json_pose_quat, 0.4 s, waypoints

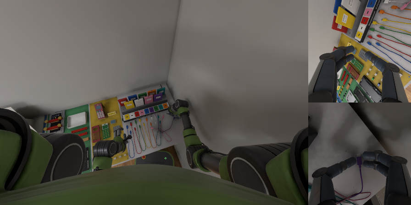R 464 -162 11, -10 -25 -96, -32 -91 27, 13, tips 0 -16 129, 12 15 130, -12 14 130. L 258 218 203, 70 14 -70, -55 -52 -65, 25, tips 0 22 145, 12 -21 147, -12 -20 147. Base. Head 3 62. Camera 95 3 953, 47 2 -88, 5 -100 0
{"right": {"position": [0.464, -0.162, 0.011], "rotation": [0.132, 0.976, -0.169, -0.028], "gripper": 0.013, "thumb": [0.000, -0.016, 0.129], "index": [0.012, 0.015, 0.130], "middle": [-0.012, 0.014, 0.130]}, "left": {"position": [0.258, 0.218, 0.203], "rotation": [0.243, -0.819, 0.425, -0.300], "gripper": 0.025, "thumb": [0.000, 0.022, 0.145], "index": [0.012, -0.021, 0.147], "middle": [-0.012, -0.020, 0.147]}, "base": [0.000, 0.000, 0.000], "head": [0.049, 1.080]}

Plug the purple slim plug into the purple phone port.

{"right": {"position": [0.463, -0.162, 0.001], "rotation": [0.127, 0.973, -0.193, -0.021], "gripper": 0.012, "thumb": [0.000, -0.015, 0.130]}, "left": {"thumb": [0.000, 0.021, 0.146], "middle": [-0.012, -0.020, 0.146]}, "head": [0.048, 1.079]}
